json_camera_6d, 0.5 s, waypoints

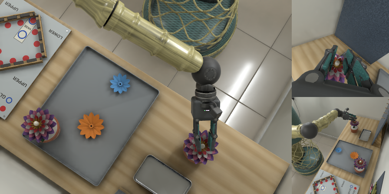R 184 144 1167, 3 95 30, -100 3 -1, 28. Camera 1382, 0 -21 -98
{"arm": {"position": [0.184, 0.144, 1.167], "rotation": [0.015, 0.298, -0.954, -0.999, 0.032, -0.006], "gripper": 0.028}}

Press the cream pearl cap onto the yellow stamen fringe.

{"arm": {"position": [0.183, 0.096, 1.143], "rotation": [0.014, 0.300, -0.954, -0.999, 0.031, -0.004], "gripper": 0.067}}
